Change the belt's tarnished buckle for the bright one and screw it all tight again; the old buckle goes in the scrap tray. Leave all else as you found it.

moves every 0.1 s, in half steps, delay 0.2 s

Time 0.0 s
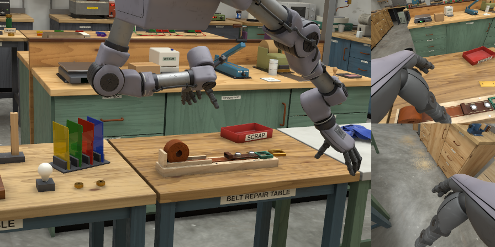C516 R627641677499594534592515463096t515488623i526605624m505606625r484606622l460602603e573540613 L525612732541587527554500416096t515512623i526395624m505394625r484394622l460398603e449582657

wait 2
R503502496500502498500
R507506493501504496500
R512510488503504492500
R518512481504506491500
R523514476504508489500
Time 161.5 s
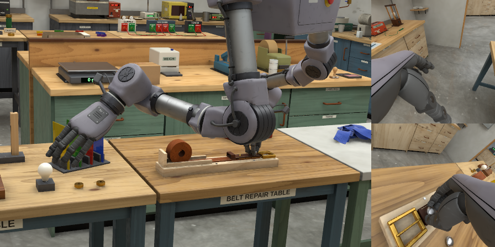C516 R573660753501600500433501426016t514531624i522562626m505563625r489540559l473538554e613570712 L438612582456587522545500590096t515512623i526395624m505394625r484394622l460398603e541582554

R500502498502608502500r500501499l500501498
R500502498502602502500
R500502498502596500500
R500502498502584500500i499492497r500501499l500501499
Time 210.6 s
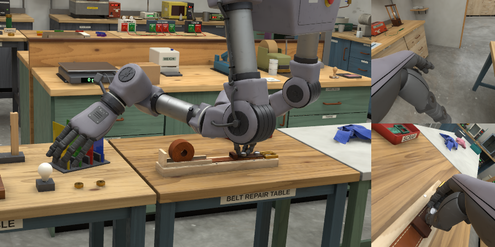C516 R561660748499600501585500552015t515533624i522561626m505565625r488543555l472540550e591586675 L438612582456587522544500590096t515512623i526395624m505394625r484394622l460398603e541582554

R497500493498606502500
R497500493496588499500
R499500496496560499500
R496500497498530500500
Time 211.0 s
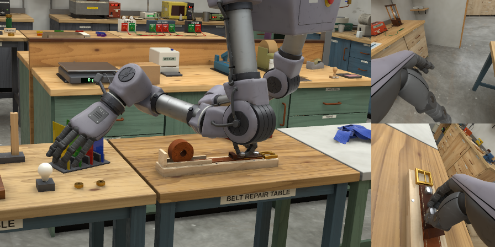C516 R561660748499600502597501475015t516533624i522561626m505565625r488543555l472540550e579583690 L438612582456587522545500590096t515512623i526395624m505394625r484394622l460398603e541582554

Rt499509498i500494498m500494498
Rt499508498
Rt499510498
Rt500505499i500497499m500497499
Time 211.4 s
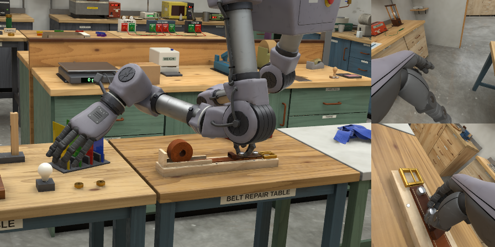C516 R562660748501600501586500450015t516532624i522560626m505564625r488543555l472540550e577580696 L438612582456587522545500590096t515512623i526395624m505394625r484394622l460398603e541582554

R496498497t501500500i500501500m500500499
Rm500501500
R498496498t500499500
R498494498500484500500i500501500m500501500
R498490498500458500500t500499500m500501500
R498490498498430500500t500495500i500505500m500505500r500500501
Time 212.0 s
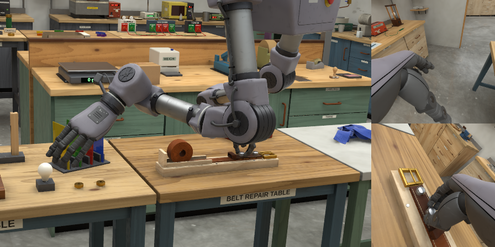C516 R561659747500600501587500451019t517530625i522563626m505565625r488543555l472540550e578581695 L438612582456587522544500590096t515512623i526395624m505394625r484394622l460398603e541582554

R500492500500406500500t499494500i501508499m500505500r500498505l500499504
R500496498500390500500i501506500m500503500r500497506
R501498496500384500500r500498506l500499504
R500500498502384500500m500499500r500500505l500499504
